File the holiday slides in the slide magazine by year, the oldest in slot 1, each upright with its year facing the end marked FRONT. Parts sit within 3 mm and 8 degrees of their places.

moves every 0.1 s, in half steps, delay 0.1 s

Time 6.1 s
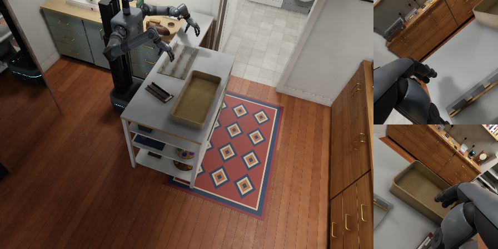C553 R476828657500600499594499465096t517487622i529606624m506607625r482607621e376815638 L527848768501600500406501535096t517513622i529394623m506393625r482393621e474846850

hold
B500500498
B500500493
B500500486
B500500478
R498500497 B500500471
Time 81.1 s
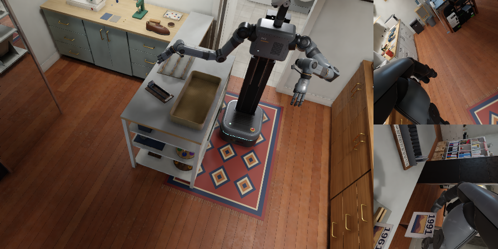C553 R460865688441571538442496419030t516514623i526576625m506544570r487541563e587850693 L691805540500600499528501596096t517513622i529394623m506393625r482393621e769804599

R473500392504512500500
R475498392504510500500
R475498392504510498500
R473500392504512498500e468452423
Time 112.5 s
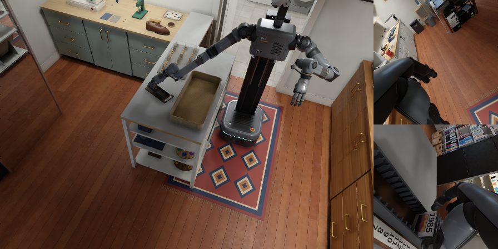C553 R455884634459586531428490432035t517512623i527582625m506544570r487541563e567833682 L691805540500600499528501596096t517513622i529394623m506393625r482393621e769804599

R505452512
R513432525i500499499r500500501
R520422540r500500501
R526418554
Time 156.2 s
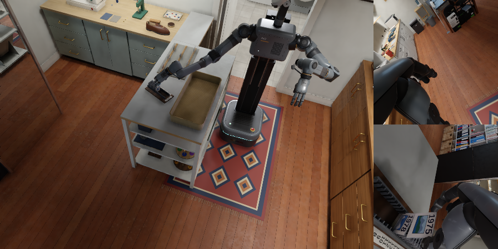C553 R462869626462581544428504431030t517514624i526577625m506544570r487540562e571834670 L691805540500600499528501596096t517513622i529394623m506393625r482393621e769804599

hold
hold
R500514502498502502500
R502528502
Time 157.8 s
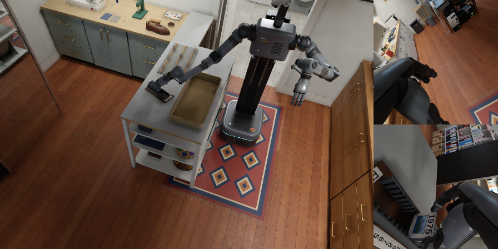C553 R463880626455581536428490431030t516514624i526577625m506544570r487540562e575840675 L691805540500600499528501596096t517513622i529394623m506393625r482393621e769804599

R500518500498500502500
R500514500
hold
hold
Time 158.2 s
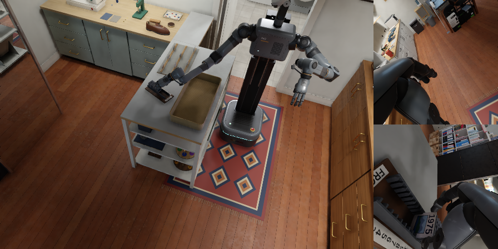C553 R463883626453581535428487432030t516514624i526577625m506544570r487540562e576841675 L691805540500600499528501596096t517513622i529394623m506393625r482393621e769804599

hold
Rt500502500i500498500
Rt500501500i500499500
Rt500499500i500501500
Rt500498500i500502500
Rt500497500i500503500
Rt500497500i500503500
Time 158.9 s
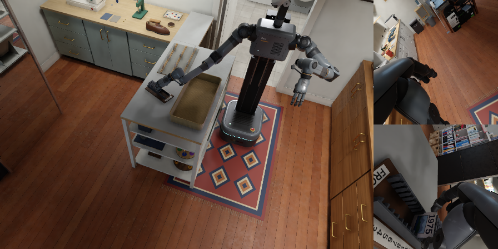C553 R463883626453581535428488432031t516513624i526578625m506544570r487540562e576841675 L691805540500600499528501596096t517513622i529394623m506393625r482393621e769804599

Ri500503500m500500501r500500501
Rt500499500m500500503r500500503
R500492502m500500504
R502476504r500500503
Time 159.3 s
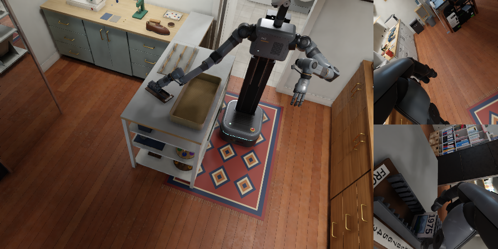C553 R463883626453581535428488432035t516511624i527581625m506544571r487540563e576841675 L691805540500600499528501596096t517513622i529394623m506393625r482393621e769804599

R508458515
R518442534m500500501
R528436555
R537442571
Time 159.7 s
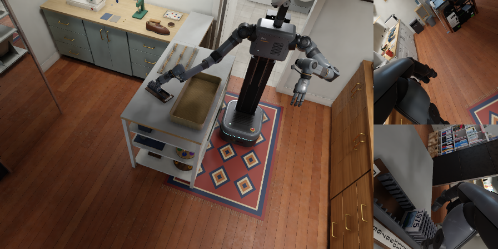C553 R465875630453581535428487432036t516510624i527582625m506544574r487540566e577843680 L691805540500600499528501596096t517513622i529394623m506393625r482393621e769804599

R545456584500498500500
R548474592500492498500
R548488598502488498500
R550496597502488500500
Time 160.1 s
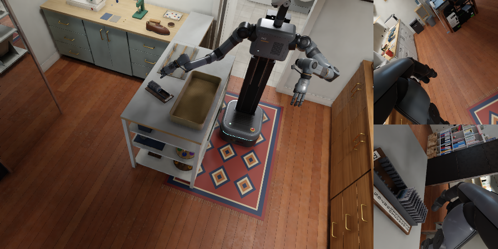C553 R474865647452581533430487430036t516510624i527582625m506543575r487540566e585848697 L691805540500600499528501596096t517513622i529394623m506393625r482393621e769804599

R552502597500490500500
R550504597500492498500
R550504599502492498500
R550502599502492498500
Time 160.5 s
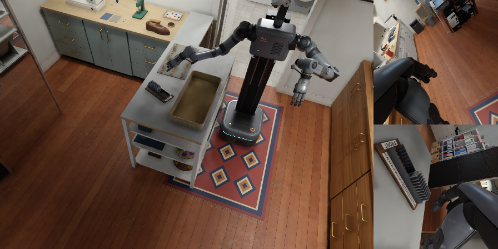C553 R485864667449581529436487424036t516510624i527582625m506543575r487540566e597849717 L691805540500600499528501596096t517513622i529394623m506393625r482393621e769803599

R550502597500492498500
R550502597500492500500
R550502597500492500500
R550502597500490500500
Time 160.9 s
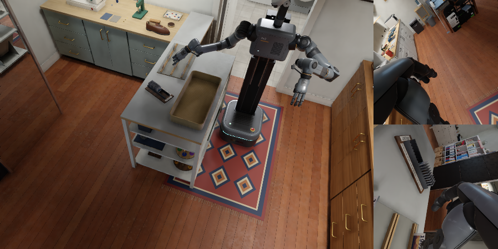C553 R496864688448581527441488420036t516510624i527582625m506543575r487540566e612844735 L691805540500600499528501596096t517513622i529394623m506393625r482393621e769804599

R550504597500490498500
R550504597500492498500e567434562
R550502595500492500500e566428556
R550500595500490500500e561420550
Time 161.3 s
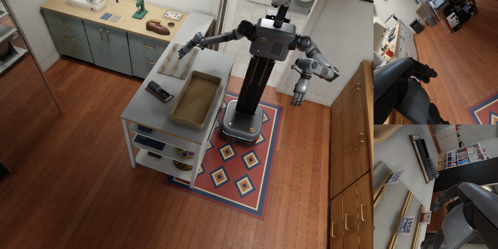C553 R507864709446581523447489416036t516510624i527582625m506543575r487540566e627831749 L691805540500600499528501596096t517513622i529394623m506393625r482393621e769804599

R550502597502490498500e560430534
R550502597500492498500e558456512
R550504595500492498500e556484494
R550504595500490498500e549498487
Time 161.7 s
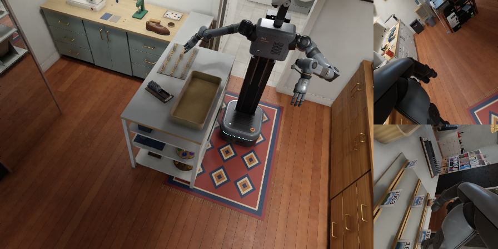C553 R517864730445581520453489413036t516510624i527582625m506543575r487540566e641818756 L691805540500600499528501596096t517513622i529394623m506393625r482393621e769803599

R550508593500490498500e539502486
R550516591500488500500e529500489
R547534588500490500500e519498492
R542552580e510498497
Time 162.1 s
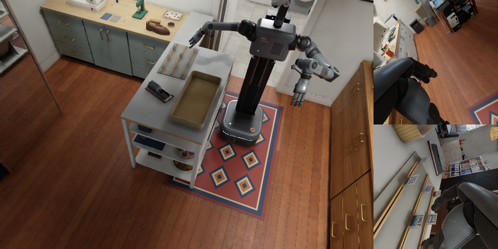C553 R528866750444581516459490409036t516510624i527582625m506543575r487540566e650818753 L691805540500600499528501596096t517513622i529394623m506393625r482393621e769804599

R533560563e502498500
R523554544e498498502
R515538525e496498502
R507518509e498496502
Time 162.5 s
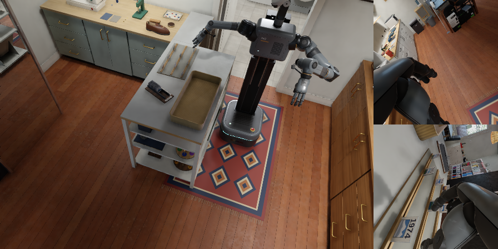C553 R536877764443581514461489408036t516510624i527582625m506543575r487540566e651819752 L691804541500600499528501596096t517513622i529394623m506393625r482393621e769804599

hold
R500502500
hold
R498510500
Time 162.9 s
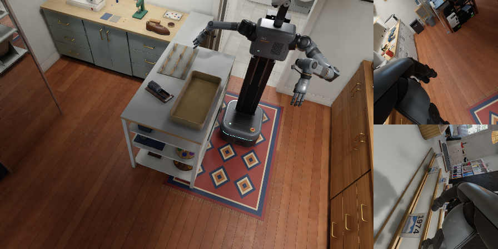C553 R536879765444581515461490408036t516510624i527582625m506543575r487540566e650818753 L691805540500600499528501596096t517513622i529394623m506393625r482393621e769803599

R498522502e494498505
R500530502e493496507
R500530500500498500500e493496507
R500522500e494498505
